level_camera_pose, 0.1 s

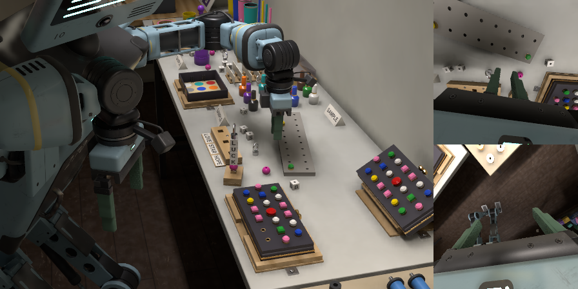R -153 567 805, 0 100 0, -23 0 -97, 110. L 152 736 1354, 0 100 0, 8 0 -100, 23. Base. Camera 827, 0 50 87, 100 0 0
R462642451500600500477500403110 L538684588500600500508500400023 B500500500

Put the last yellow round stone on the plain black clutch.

R462642451500600500476500403110 L541685601500600500506500400023
